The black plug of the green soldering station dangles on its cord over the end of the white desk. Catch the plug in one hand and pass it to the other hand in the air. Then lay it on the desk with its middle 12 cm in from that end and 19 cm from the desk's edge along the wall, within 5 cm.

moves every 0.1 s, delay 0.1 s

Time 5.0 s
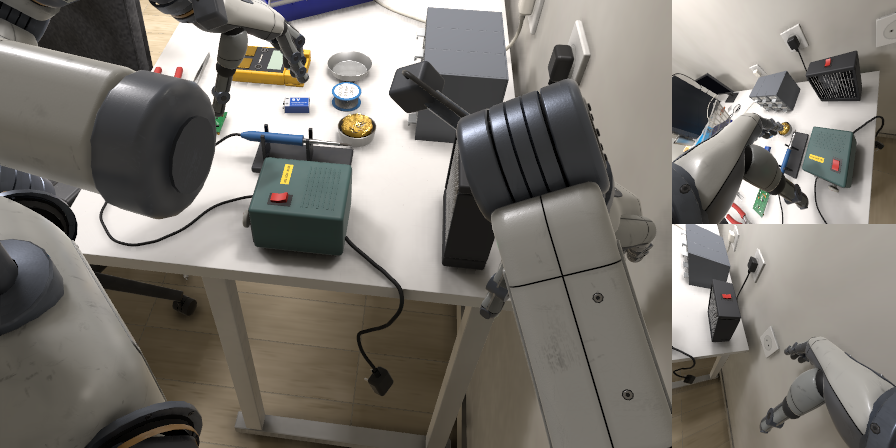C549 R546597323500600501579500561096t515488623i521606624m504606625r487607622l472604602e536580248 L478608397499600500422499438096t515512623i521394624m504394625r487393622l472396602e404588410

hold
Rm500498500
Ri498500500m500481499r500489501l500498501
Ri496500500m500456485r500458494l502476507
Ri495500500m502445462r502437467l506446496
Rm502458456r503449447l507439468
Ri498500500m502482468r502476456l505461455
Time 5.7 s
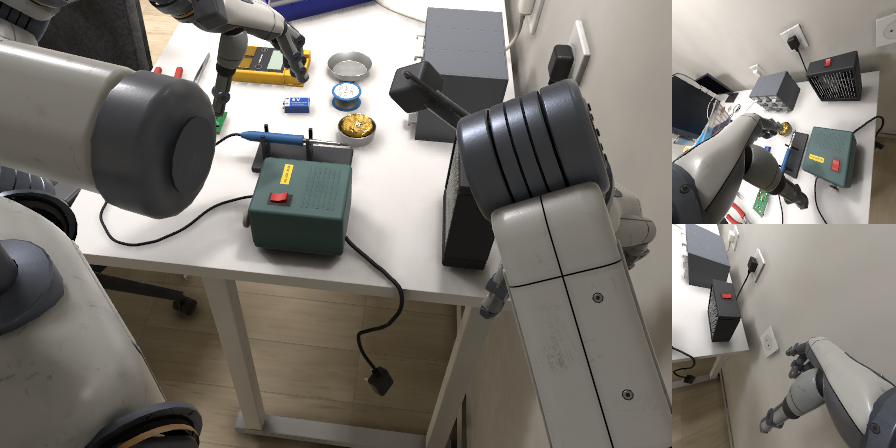C549 R546597323500600501579500561076t515488623i517605624m505553600r488551603l476563606e536580248 L478608397499600500422499438096t515512623i521394624m504394625r487393622l472396602e404588410

Rr501496479l501489465
Rm500499494l500501483
Rm500500496r500500498
Rr500501496l501500497 Lm500502500
Li498500500m500519499r500511501l500502501
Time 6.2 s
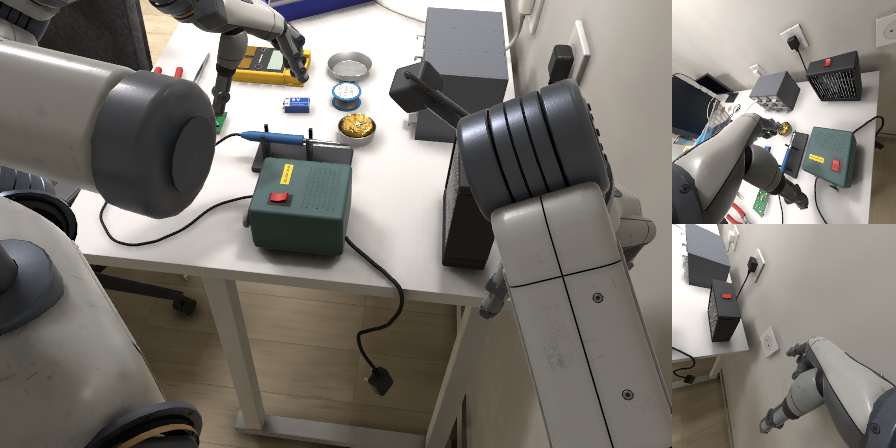C549 R546597323500600501579500561072t515488623i516605624m506544575r490540569l478539561e536580248 L478608397499600500422499438096t515512623i521394624m504394625r487393622l472396602e404588410

Rr500500498 Li496500500m500544485r500542494l502524507
Rr500500499 Li495500500m502555462r502564467l506554496
Lm502542456r503552448l507561468
Li498500500m502518468r502524456l504538454
Ll502512463
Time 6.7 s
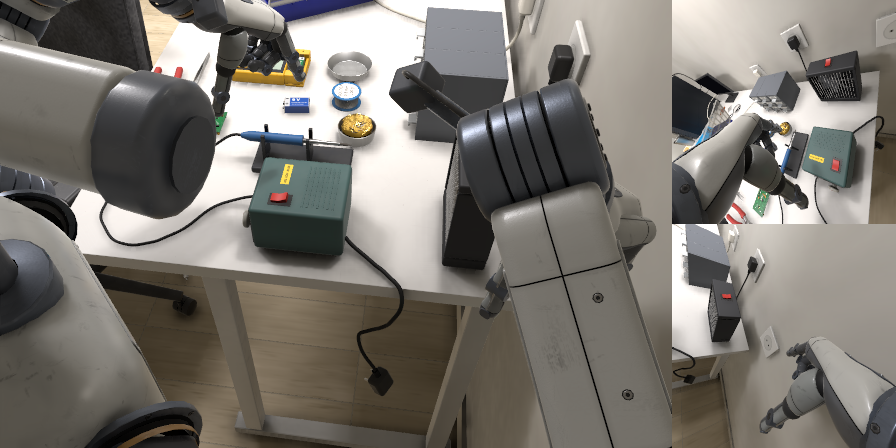C549 R546597323500600501579500561072t515488623i516605624m506544575r490540566l479539560e536580248 L478608397499600500422499438071t515512623i516396624m506456581r490461575l478462577e404588410

Lm500501494r500500495l500500483
Rt500501500i500499500 Lt500499500i500501500m500500496r500499495l501500494
R500504501501499500500t500512501i500489501 L502501499499500499500t500488501i500511501
R500510502502498500500i500488501 L504502496497501498500t500486501i500512501
R499521504505495501500t500515501i500485501 L508503492494502497500t500485501i500515501
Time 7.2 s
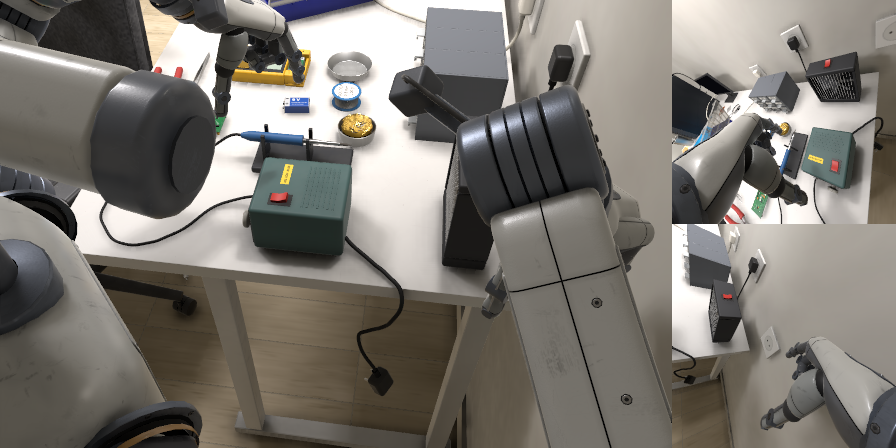C549 R546598324500600502578499562062t515494624i516598625m506544575r490540566l479539560e536580248 L479608397500600499421500438061t515505624i516402625m506456575r490460567l479461559e404588410

R498534507508493502500t500513500i500486500 L514505488491502494500t500487500i500514500
R499544509510491502500t500506500i500497500 L519507485489503492500t500495500i500502500
R499549511511489502500t500515500i500486500m500500498r500500498l500500498 L520509483487504491500t500484499i500514499m500500498r500500498l500499499
R498553512512488502500t500505500i500496500m500499500r500500499l500500499 L521509482485504490500t500495500i500505500m500501500r501500500l500499500
R498553512512488502500t501516499i501483499m500500499r500500499l500500499 L521509482485503490500t500496500r500500501l500500501
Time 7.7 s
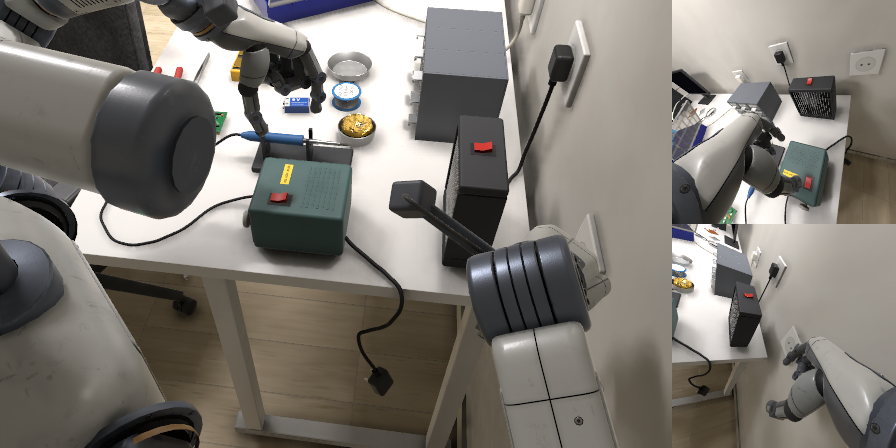C549 R545620329495598517567490573035t515512625i515581626m506544574r490540565l479539559e535593238 L488611388513597479418498443034t515487624i515419625m506456574r490460565l479461559e404591410

R498553512513488502500t500498500i500502500m500500501r500500501l500500501 L521510483486501490500t501486498i501514498m500500499r500500499l501500500
R499553511513489502500i499504500 L520510484486500490500t500501500i500499500m500499500r499500500l500500501
R498554511511491503500 L519510485486500489500i499497500
R497554511509493504500 L519510487486500489500m500500501r500500501
R494555511506496505500e508512510 L516509489488499491500
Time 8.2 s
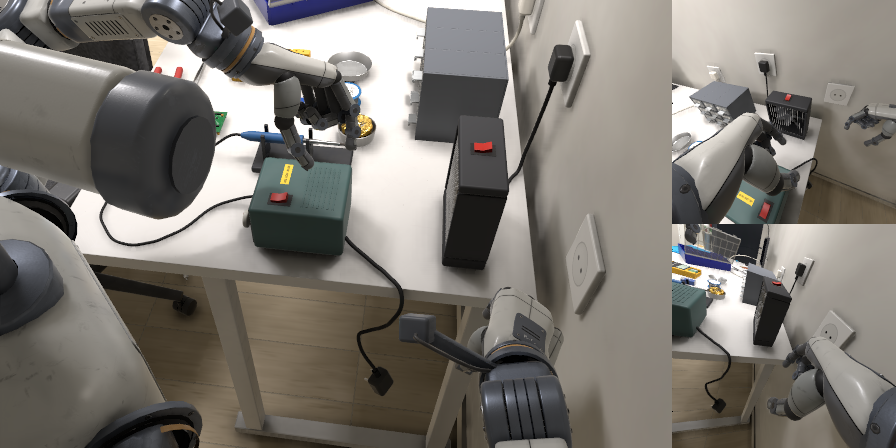C549 R543652337484592537552476582034t515513625i515581625m506544574r490540566l479539560e532605232 L501617377532582452416500445031t515485624i515421625m506456574r490460566l478461560e404598411

R492554510504499506500e510514515 L511507491492499494500
R490552510502501507500e509521516 L506504494495500496500
R488553509500503509500e506529517 L503502498
R489553509500504509500e503533517 L501500500
R490553510500504508500
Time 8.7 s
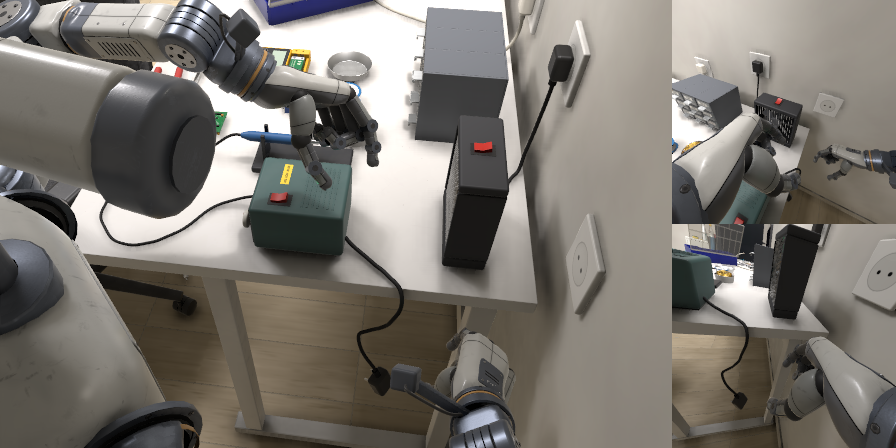C549 R537678342472587540556481581035t515513625i515581625m506544574r490540566l479539560e535614240 L505619374537575445417501445032t515486624i515421625m506456574r490460566l478461560e405600412

R489552510500503508500
R488551511500503507500
R488547512500503505500
R488543513500502504500
R489534512
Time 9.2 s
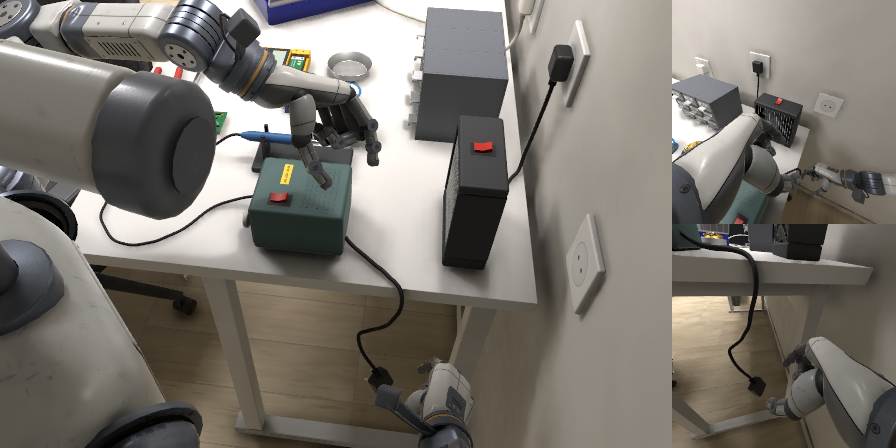C549 R531706348463583542562489578035t515513625i515581625m506544574r490540566l479539560e532635250 L505618374537575445417501445032t515486624i515421625m506456574r490460566l478461560e405600412

R490525511500501501500
R493515508
R497507504
hold
hold
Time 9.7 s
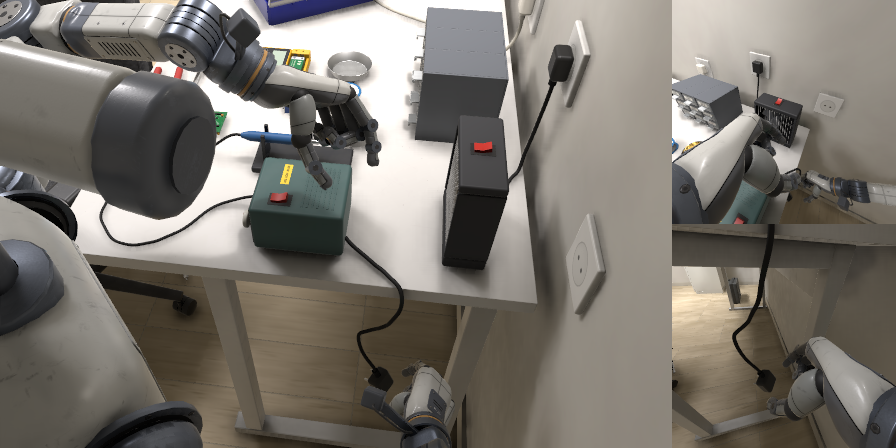C549 R527716352462582542563490577035t515513625i515581625m506544574r490540566l479539560e527645256 L505618374537575445417501445032t515486624i515421625m506456574r490460566l478461560e405600412

R500500501
R500503506
R499507512
R497513517500500499500
R495518519
R493519515
